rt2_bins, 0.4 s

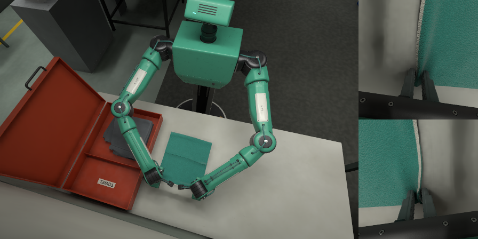R 687 -113 814, -12 -1 -99, 99 0 -12, 15. L 688 119 814, -12 1 -99, -99 0 12, 14. Base. Camera 820 89 1944, -42 -15 -89, -26 96 -4

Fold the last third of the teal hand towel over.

0 128 128 128 128 127 128 241 128 128 128 128 128 128 239 128 128 128
